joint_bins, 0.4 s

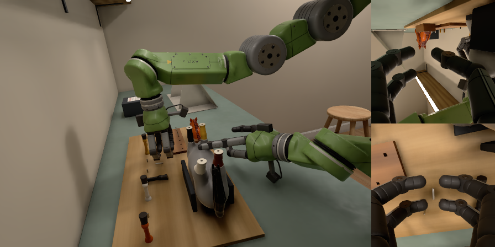R joints 10 51 4 42 136 127 53, 653 -296 38, -6 2 -100, 30 95 0, 15, tips 19 -16 130, 18 15 130, -18 15 130, -18 -16 130. L joints -29 8 -5 97 78 -55 -144, 489 -214 80, 32 -92 -21, 95 32 6, 21, tips 18 4 145, 18 -33 147, -18 -33 146, -18 109 122. Torso joints 687. Base. Camera 733 260 359, -24 -89 -38, -94 31 -12

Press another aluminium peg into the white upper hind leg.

128 129 125 126 131 124 133 31 128 128 128 128 128 128 128 128 128 128 128 128 128 128 128 128 128 128 128 44 128 128 128 128 128 128 128 128 128 128 128 128 128 128 128 128
